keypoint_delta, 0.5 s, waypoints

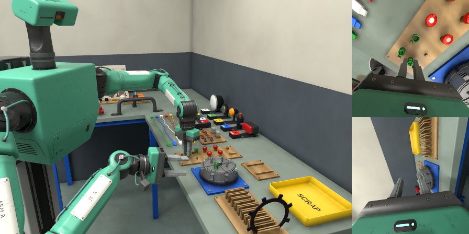R 24 438 775, 95 16 26, -16 99 -5, 40. L 49 548 1094, 0 100 0, 72 0 -70, 17. Base. Camera 585, 0 33 95, 100 0 0

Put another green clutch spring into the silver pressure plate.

R501498499499503502498503501 L507419490494500501507500497 B500500500
